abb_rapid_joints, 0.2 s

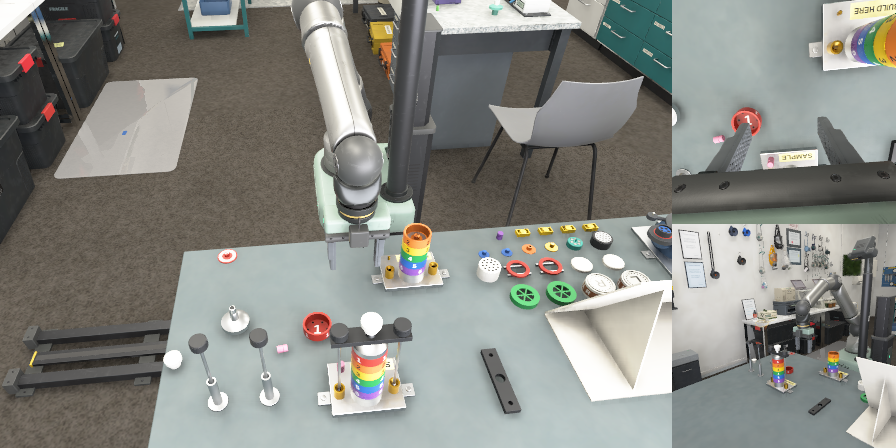R joints -58 28 36 93 -17 66 8, 94 522 149, 0 -1 -100, -100 0 0, 72. Torso joints 437. Camera 188 1133 789, -7 -74 -66, -100 10 0
MoveAbsJ [-57.6,27.6,36.0,92.8,-17.3,65.7,8.0], vmax, fine, tool0;
g_MoveTo 71.9;
Set_torso [437.2];

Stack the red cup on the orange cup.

MoveAbsJ [-56.6,32.5,34.2,88.5,-19.5,65.3,5.2], vmax, fine, tool0;
